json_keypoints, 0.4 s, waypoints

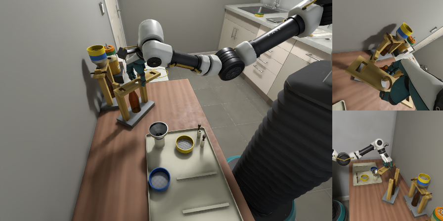R 555 -516 270, -1 3 -100, 22 -97 -3, 46, tips 14 16 124, 23 77 125, 6 77 125, -10 43 56, -22 42 51. Base. Camera 740 25 619, -37 -63 -69, -85 53 -3
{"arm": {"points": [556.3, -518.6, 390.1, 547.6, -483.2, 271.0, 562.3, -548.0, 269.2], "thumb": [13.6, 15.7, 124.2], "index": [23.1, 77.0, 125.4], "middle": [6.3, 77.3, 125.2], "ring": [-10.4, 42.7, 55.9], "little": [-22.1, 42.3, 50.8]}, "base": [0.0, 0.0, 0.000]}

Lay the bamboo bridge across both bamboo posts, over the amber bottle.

{"arm": {"points": [553.1, -625.6, 432.6, 549.8, -590.1, 315.1, 572.2, -637.3, 311.9], "thumb": [18.4, 59.7, 109.1], "index": [21.2, 53.4, 119.5], "middle": [5.2, 53.5, 117.2], "ring": [-10.2, 42.5, 56.2], "little": [-21.5, 41.9, 51.0]}, "base": [-0.2, -0.1, 0.000]}
